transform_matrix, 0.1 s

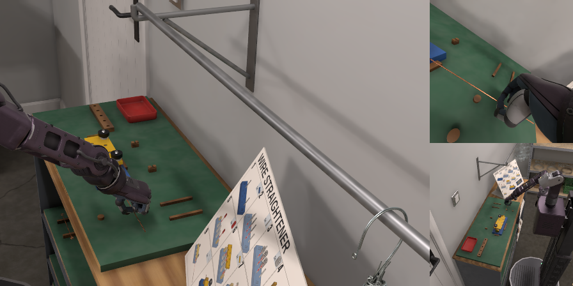R 371 -431 44, 1 16 -99, 99 -14 -1, 0, tips 14 34 90, 16 43 92, 5 36 58, -8 35 52, -18 34 47. Base. Camera -47 -1505 841, 44 76 -47, 87 -48 3
matrix: 0.135 0.991 0.011 0.371 0.978 -0.135 0.158 -0.431 0.158 -0.011 -0.987 0.044; gripper: 0.000; thumb: 0.014 0.034 0.090; index: 0.016 0.043 0.092; middle: 0.005 0.036 0.058; ring: -0.008 0.035 0.052; little: -0.018 0.034 0.047
base: 0.000 0.000 0.000

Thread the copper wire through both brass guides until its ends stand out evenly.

matrix: 0.136 0.991 0.011 0.371 0.978 -0.136 0.159 -0.423 0.159 -0.011 -0.987 0.043; thumb: 0.016 0.037 0.088; index: 0.017 0.039 0.089
